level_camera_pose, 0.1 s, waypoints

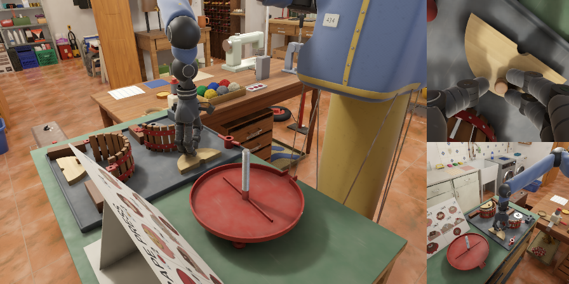R -91 472 807, 0 100 -1, -36 -1 -93, 21, tips 0 -23 176, 15 20 178, -15 20 178. Base. Camera 520, -2 49 87, 100 4 0
R477618452500600499464499407021t500500500i500500500m500500500 B500500500

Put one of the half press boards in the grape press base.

R477618452500600500464500407000t500509501i500488500m500488500 B500501500
